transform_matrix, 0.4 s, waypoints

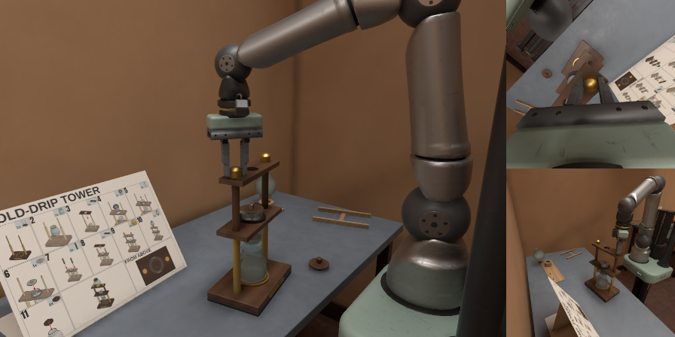R 417 139 335, 0 0 -100, 56 83 0, 27. Base. Camera -99 708 550, 61 -75 -27, -77 -63 0
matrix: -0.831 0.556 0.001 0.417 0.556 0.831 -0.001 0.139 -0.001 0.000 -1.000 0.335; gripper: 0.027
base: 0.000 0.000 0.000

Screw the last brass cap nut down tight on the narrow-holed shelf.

matrix: -0.139 0.990 0.000 0.417 0.990 0.139 -0.001 0.139 -0.001 0.000 -1.000 0.335; gripper: 0.015
